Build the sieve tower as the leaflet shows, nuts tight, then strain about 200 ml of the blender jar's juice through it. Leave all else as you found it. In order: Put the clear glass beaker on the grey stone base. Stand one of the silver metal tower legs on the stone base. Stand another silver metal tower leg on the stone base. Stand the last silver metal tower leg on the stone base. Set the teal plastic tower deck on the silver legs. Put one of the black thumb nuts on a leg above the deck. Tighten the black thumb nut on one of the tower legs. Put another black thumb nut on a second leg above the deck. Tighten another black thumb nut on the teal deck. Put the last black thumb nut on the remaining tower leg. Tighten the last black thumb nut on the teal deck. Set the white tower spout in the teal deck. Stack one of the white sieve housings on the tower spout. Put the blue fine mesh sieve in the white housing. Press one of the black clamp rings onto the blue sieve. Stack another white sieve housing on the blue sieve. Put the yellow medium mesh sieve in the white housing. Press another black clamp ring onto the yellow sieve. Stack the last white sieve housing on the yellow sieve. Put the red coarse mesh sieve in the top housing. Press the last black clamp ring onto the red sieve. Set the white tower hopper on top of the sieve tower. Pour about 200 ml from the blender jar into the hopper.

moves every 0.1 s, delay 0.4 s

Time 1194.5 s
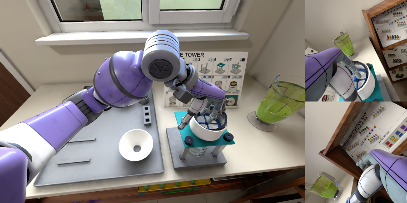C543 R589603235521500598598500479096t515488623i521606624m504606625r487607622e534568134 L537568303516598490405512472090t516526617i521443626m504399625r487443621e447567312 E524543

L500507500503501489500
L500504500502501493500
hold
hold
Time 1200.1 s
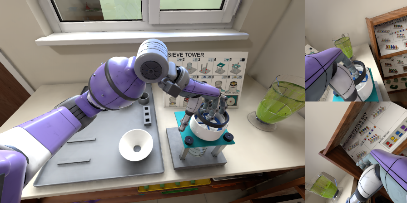C543 R589603235521500598598500479096t515488623i521606624m504606625r487607622e534568134 L538569303525594476407517468090t516526617i520452622m506392623r489452617e441571310 E524543

L500503500m496494499
L501502500
L502501500
L501503501501501498500m500494498
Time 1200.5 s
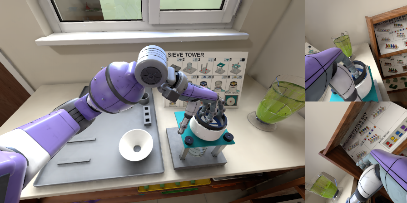C543 R589603235521500598598500479096t515488623i521606624m504606625r487607622e534568134 L537572302525594476407517468090t516526617i520452622m505392624r489452617e440572308 E524543

L500504501501501495500m502494499
L499505500501501495500m503494499
L499505500501500496500m503494499
L499505499501500497500
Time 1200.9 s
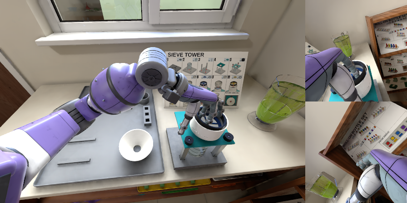C543 R589603235521500598598500479096t515488623i521606624m504606625r487607622e534568134 L538573302525594476407517469090t516526617i520452622m502392624r489452617e440573308 E524543

L499504499
Lm498494498
Lm497494498r499500500
Lm497494498
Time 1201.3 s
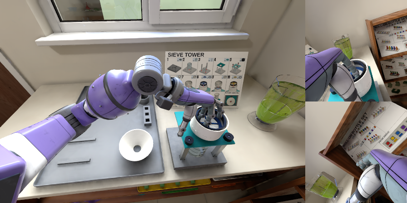C543 R589603235521500598598500479096t515488623i521606624m504606625r487607622e534568134 L538575303531592478408524470090t516526617i520452622m506392624r489452617e437576305 E524543

Lm496494498
Lr500499501
hold
Lm500494499r500498501
